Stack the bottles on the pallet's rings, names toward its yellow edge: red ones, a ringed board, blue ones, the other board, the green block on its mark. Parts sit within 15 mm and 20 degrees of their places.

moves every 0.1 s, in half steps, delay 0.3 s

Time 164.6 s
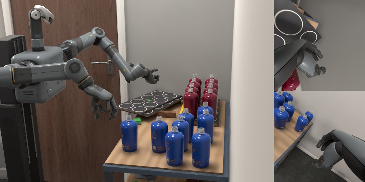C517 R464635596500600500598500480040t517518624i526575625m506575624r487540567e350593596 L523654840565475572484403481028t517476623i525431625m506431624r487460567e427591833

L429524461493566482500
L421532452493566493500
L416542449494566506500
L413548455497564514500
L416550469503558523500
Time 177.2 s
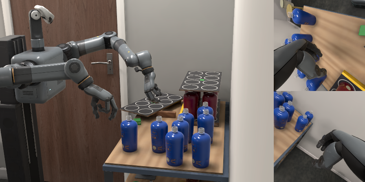C517 R464635596500600500598500480040t517518624i526575625m506575624r487540567e350593596 L519654715551584519529463588040t517481624i526425625m506425625r487460567e457591799

L476448430472458534500
L482478444478468526500e505496480
L488510458482478519500
L493530476489488509500
L496536490494496503500
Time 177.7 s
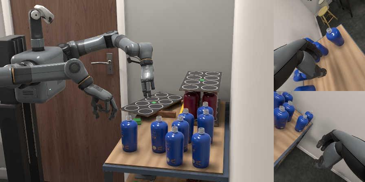C517 R464635596500600500598500480040t517518624i526575625m506575624r487540567e350593596 L506641693507600506495494600040t516481624i526425625m506425625r487460567e459590791

L499524499
hold
L500500500
hold
hold
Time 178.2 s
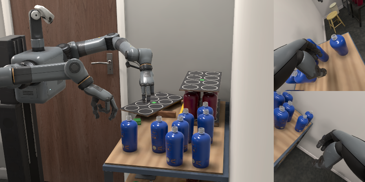C517 R464635596500600500598500480040t517518624i526575625m506575624r487540567e350594596 L505647688500600499487501599040t516481624i526425625m506425625r487460567e460593790

hold
L501502501
L501502501
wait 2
B503500500
B513500500
B527500500
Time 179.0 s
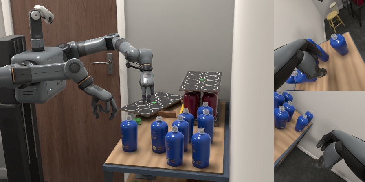C517 R464635596500600500598500480040t517518624i526575625m506575624r487540567e350594596 L505647688500600500487501599040t516481624i526425625m506425625r487460567e460593790

B541500500
B550500500
B557500500
B559500500
B557500499
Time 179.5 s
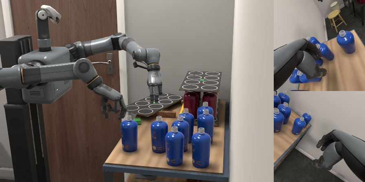C517 R480635593501600500598499480040t517518624i526575625m506575624r487540567e366594592 L521647685501600499487501599040t516481624i526425625m506425625r487460567e476593787

B551500499
B542500500
B531500500
B517500500
hold
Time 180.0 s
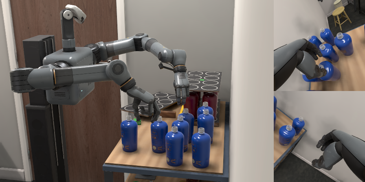C517 R510635587500600500598500480040t517518624i526575625m506575624r487540567e395593586 L551648679500600500487500599040t516481624i526425625m506425625r487460567e505593781

L492494503
hold
hold
hold
hold
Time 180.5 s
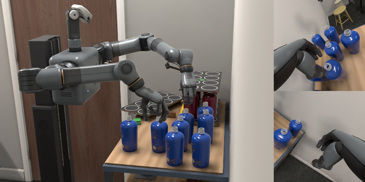C517 R513634586501600500598499480040t517518624i526575625m506575624r487540567e399593585 L554647678501600499487501599040t516481624i526425625m506425625r487460567e509593780

hold
hold
L499512501
L500528500t500496500i500503500m500503500
L499542501t500494500i499505500m500505500
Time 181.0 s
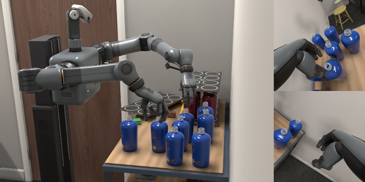C517 R513635586500600500598500480040t517518624i526575625m506575624r487540567e399594585 L554647678500600500487501599040t516481624i526425625m506425625r487460567e509593780

L499546501i499505500m500505500
L499542501i500502500m500502500
L499532501t501489498i500506499m500505499r500500498
L499518501t500498500i500502500m500502500r500499500
Lt501492498i500505499m500505498r500500498
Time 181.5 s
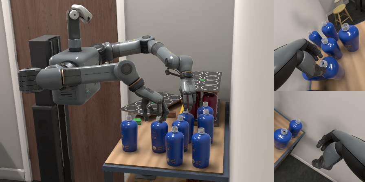C517 R513635586500600500598500480040t517518624i526575625m506575624r487540567e399594585 L554658678500600500487501599029t517476624i526430625m506430625r487460567e510598780

Lt500505501i500498500m500499500r500500501
Lt500504501i500502500m500502501
Li500499500m500503501
Lt500501500i500499500
Lm500505500
Lt500493499i500503500m500502499
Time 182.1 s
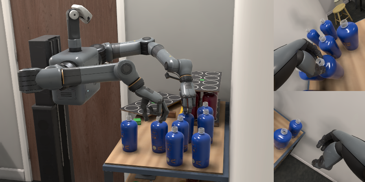C517 R513635586500600500598500480040t517518624i526575625m506575624r487540567e399594585 L554660678500600500487501599024t517475624i525433624m506434625r487460567e510599780

Lt501483496i499508498m500506497r500500497
Lt502476492i499512497m500509495
Lt502483495i499508498m500509496r500500497
L500496500i499508498r500500497
L500484500m500509496r500500497
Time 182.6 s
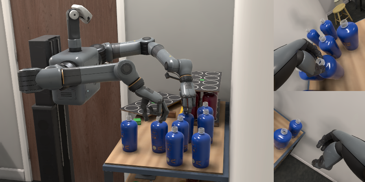C517 R513635586500600500598500480040t517518624i526575625m506575624r487540567e399594585 L554660679500600500487500599017t517470623i525435624m506437624r487460564e510599780

L500470500r500500497
L499462499t502481494i499509497m500510496r500500497e497478500
L497462500t502483494
L499476501t502480493i499510497m500511495r500499497
L500492500t503477492i499511497m500512495
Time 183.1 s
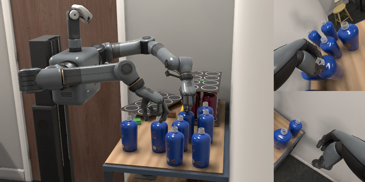C517 R513635586500600500598500480040t517518624i526575625m506575624r487540567e399594585 L554655678500600499487501599017t517470623i525435624m506437624r487460560e510596780

Lt503476491i499512496
Lr500499499
Lm500513494
hold
L497496500
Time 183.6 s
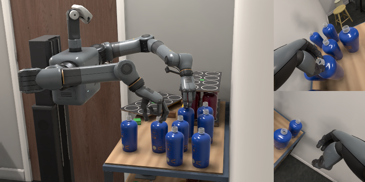C517 R514635586500600500598500480040t517518624i526575625m506575624r487540567e399594585 L554653678500600500487500599016t517469623i525435624m506437624r487458557e509595780

L497496500
hold
hold
L499482504500494500500
L500464511500488500500
